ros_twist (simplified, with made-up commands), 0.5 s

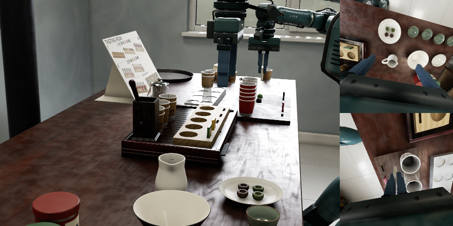R 344 -341 192, -1 0 -100, 100 0 -1, 6. L 381 387 301, 0 0 -100, 0 100 0, 110. Base. Camera 264 1299 476, 24 -93 -27, -97 -26 2

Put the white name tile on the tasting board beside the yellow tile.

right_twist: {linear: {x: 0.087, y: 0.227, z: 0.000}, angular: {x: 0.00, y: 0.00, z: 0.00}}
right_gripper: {position: 0.000}
left_twist: {linear: {x: 0.000, y: 0.000, z: 0.000}, angular: {x: 0.00, y: 0.00, z: 0.00}}
left_gripper: {position: 0.110}
cmd_vel: {linear: {x: 0.000, y: 0.000}, angular: {z: 0.000}}
